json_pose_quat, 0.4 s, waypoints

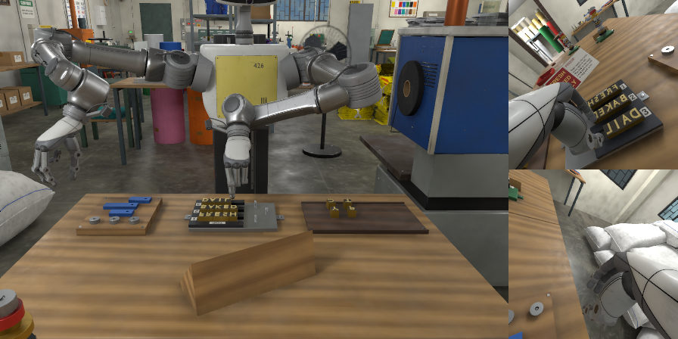R 525 -521 133, 0 1 -100, 61 -79 0, 29, tips 15 28 134, 25 73 135, 7 73 135, -11 44 72. L 507 -95 64, 2 -2 -100, -100 9 -2, 13, tips 15 -30 134, 16 -71 136, 7 -48 69, -11 -46 62. Base. Camera 1478 -184 478, -93 14 -34, 15 99 0
{"right": {"position": [0.525, -0.521, 0.133], "rotation": [0.003, -0.947, -0.321, -0.001], "gripper": 0.029, "thumb": [0.015, 0.028, 0.134], "index": [0.025, 0.073, 0.135], "middle": [0.007, 0.073, 0.135], "ring": [-0.011, 0.044, 0.072]}, "left": {"position": [0.507, -0.095, 0.064], "rotation": [0.000, -0.673, 0.740, -0.013], "gripper": 0.013, "thumb": [0.015, -0.030, 0.134], "index": [0.016, -0.071, 0.136], "middle": [0.007, -0.048, 0.069], "ring": [-0.011, -0.046, 0.062]}, "base": [0.000, 0.000, 0.000]}

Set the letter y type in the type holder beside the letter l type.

{"right": {"position": [0.525, -0.520, 0.133], "rotation": [0.002, -0.947, -0.321, -0.001], "thumb": [0.014, 0.028, 0.134], "index": [0.026, 0.073, 0.135]}, "left": {"position": [0.552, 0.048, 0.072], "rotation": [0.004, -0.673, 0.740, -0.009], "middle": [0.007, -0.047, 0.079], "ring": [-0.011, -0.043, 0.070]}}
